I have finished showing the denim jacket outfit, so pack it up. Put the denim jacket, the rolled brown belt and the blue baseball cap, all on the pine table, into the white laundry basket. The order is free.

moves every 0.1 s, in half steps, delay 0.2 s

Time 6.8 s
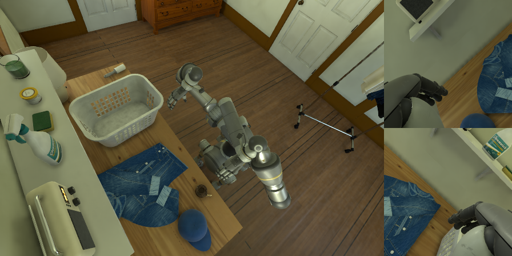C559 R511707408500600500420500441081t513490603i518589604m503590605r489590602l476588586e516721475 L570700317500600500580500559080t513510603i518411604m503411605r489410602l476412586e633705287

hold
R491522482500498500500e489514494
R478556457500496500500e478530487
R468578438500496500500e476538489
R465582434498494502500e481530492
R467582434498494502500
R469582434500494502500
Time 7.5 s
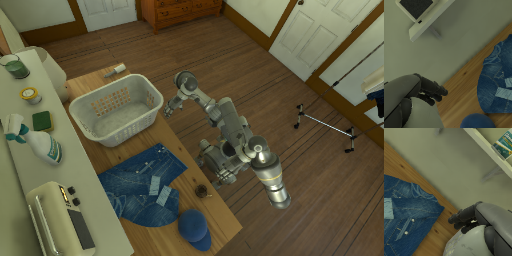C559 R506720398500600500421500438081t513490603i518589604m503590605r489590602l476588586e513726473 L569700317500600500580500559080t513510603i518411604m503411605r489410602l476412586e633705287

R469584434500494502500
R467584434498494502500
R467582434498494502500
R469582434
R467582434498496500500e482522468
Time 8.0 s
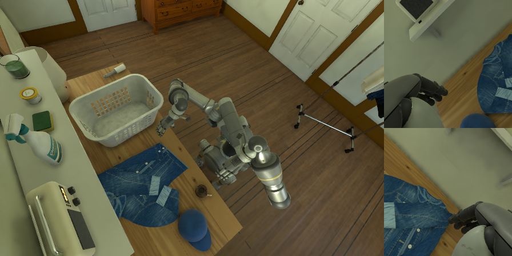C559 R497742380499600499425498434081t513490603i518589604m503590605r489590602l476588586e508734468 L569700317500600500580500559080t513510603i518411604m503411605r489410602l476412586e633705287

R467582434498494502500e483522466
R466582436498494502500e481526461
R467582434500494502500e481530455
R467582434500494502500e483530454
R468582436498494502500
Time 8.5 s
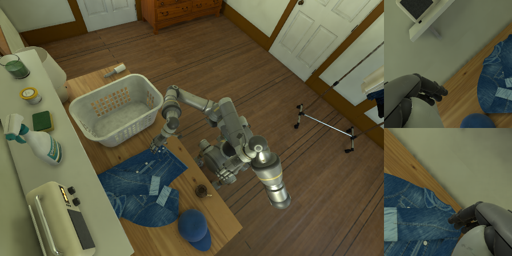C559 R488764362498600498428497430081t513490603i518589604m503590605r489590602l476588586e502740458 L569700317500600500580500559080t513510603i518411604m503411605r489410602l476412586e633705287

R470582439498494502500
R468582438
R469582443500496500500
R470582445500496500500
R470584449500496500500
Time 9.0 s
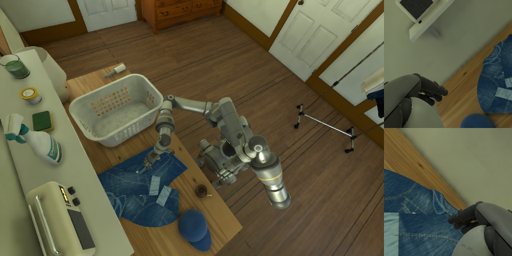C559 R480787345498600497432496427081t513490603i518589604m503590605r489590602l476588586e498749444 L569700317500600500580500559080t513510603i518411604m503411605r489410602l476412586e633705287

R471584453500496500500
R472584459500496500500
R473584464502498498500
R474584468e508532453
R475584472502500498500e509530457
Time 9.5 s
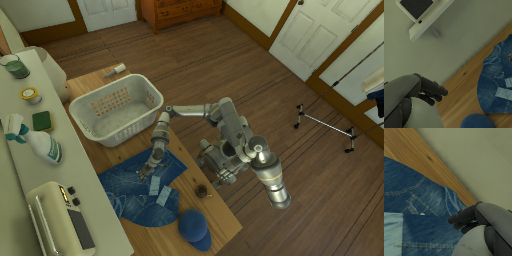C559 R472810332498600498435498424081t513490603i518589604m503590605r489590602l476588586e498760431 L569700317500600500580500559080t513510603i518411604m503411605r489410602l476412586e633705287

R483562484502500498500
R493528494
R498502500
hold
hold
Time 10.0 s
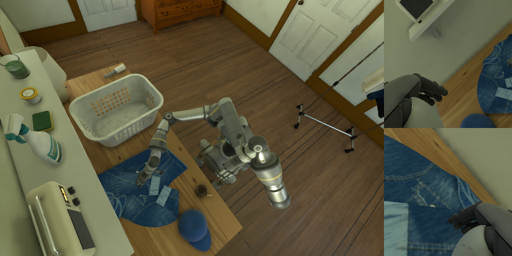C559 R468825327500600500435500424081t513490603i518589604m503590605r489590602l476588586e500767421 L569700317500600500580500559080t513510603i518411604m503411605r489410602l476412586e633705287

R502514502
R507532507
R508540510
R505534505
R502528500
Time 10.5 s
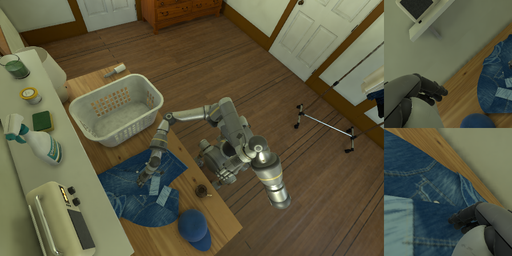C559 R469829328500600500435500424081t513490603i518589604m503590605r489590602l476588586e500768422 L569700317500600500580500559080t513510603i518411604m503411605r489410602l476412586e633705287

R500526500
R500522500500498498500
hold
R502520502
hold
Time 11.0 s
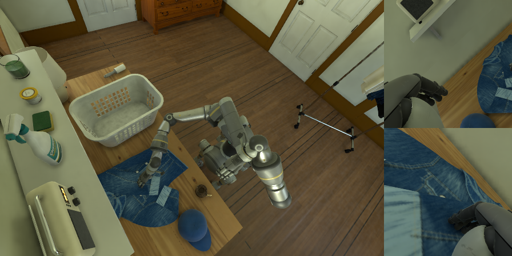C559 R469833328499600499435499424081t513488603i518589604m503589605r489590602l476588586e501771422 L570700318500600500580500559080t513510603i518411604m503411605r489410602l476412586e633705287

Rt500502501m501499501
R502520502t500505502i500496501m501495501r500496500l500497501
Rt500506502m501493501r500495500l500497502
Ri500495501r500495500
Rt500507502i500492501m501493501r500495500
Rr500495500l500498501
Rt500506502i500493501r500495500l500497502
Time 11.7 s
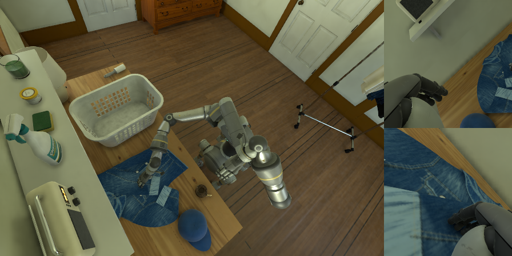C559 R469833328499600499435498424081t513488603i518588604m503588604r490585602l476585587e501771422 L570700317500600500580500559080t513510603i518411604m503411605r489410602l476412586e633705287

Ri500493500m500493501r500495500
Rr500495500l500497501
Ri500493500m500493501r500495500l501496502
Rt500502501i500492501m501492501r500495500l500495502
Ri500492501r500495500l500494501
